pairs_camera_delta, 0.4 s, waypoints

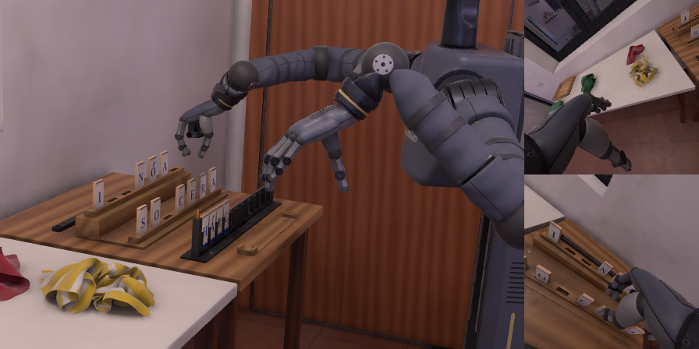R -164 -56 2100, -9 96 25, -94 -17 30, 22, tips 14 28 125, 24 65 126, 6 65 125, -10 40 66, -22 39 59. L 71 14 1391, -6 97 25, 100 5 4, 96, tips 15 12 123, 21 -106 124, 4 -106 125, -13 -107 122, -28 -104 102. Base. Camera 654, 6 -97 -25

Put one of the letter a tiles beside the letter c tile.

R: position x=-85 y=-33 z=+139 rotation rx=+0.5 ry=+0.6 rz=-0.3 grip=-1 thumb thumb_x=+0 thumb_y=+0 thumb_z=+0 index index_x=+0 index_y=+0 index_z=+0 middle middle_x=+0 middle_y=+0 middle_z=+0 ring ring_x=+0 ring_y=+0 ring_z=+0 little little_x=+0 little_y=+0 little_z=+0 | L: position x=+0 y=+0 z=+0 | base forward=+0 left=+0 turn_left=+0.0
